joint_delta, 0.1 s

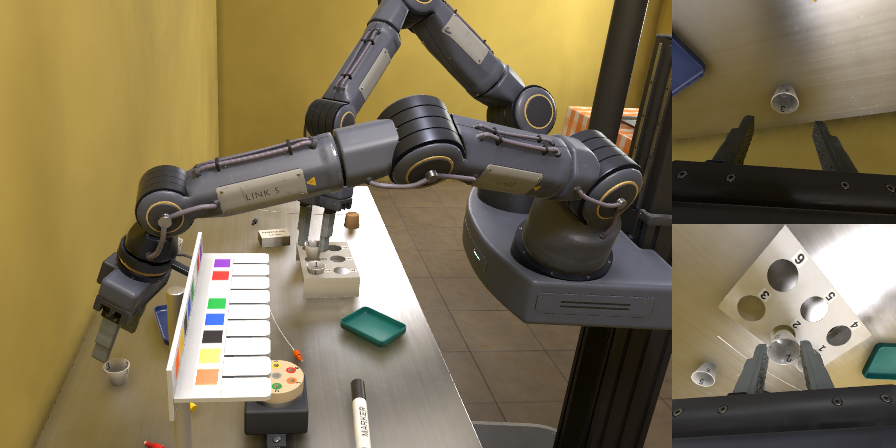R joints -19 54 13 92 -36 41 -5, 480 50 76, 9 15 -98, -86 52 0, 34. L joints 22 67 16 34 -26 56 -25, 733 386 75, 36 -9 -93, 21 98 -1, 62. Torso joints 526. Base. Camera 463 1119 564, -2 -92 -39, -100 0 5

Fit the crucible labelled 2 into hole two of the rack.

R501504498499498496500466 L501510499495500495498500 B500500500
